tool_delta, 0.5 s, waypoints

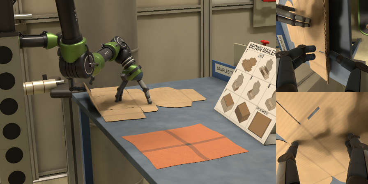R -39 517 1906, 1 100 -1, -92 1 39, 126, tips 0 -74 146, 12 74 147, -12 71 148. L -237 477 1998, 67 74 0, -74 67 0, 29, tips 0 24 130, 12 -22 130, -12 -23 131. Base. Camera 536, -1 25 97, 100 4 0

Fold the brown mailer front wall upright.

R496495513501500500500t500499500i500499500m500500500 L500500500t500500500i500500500m500500500 B500500500
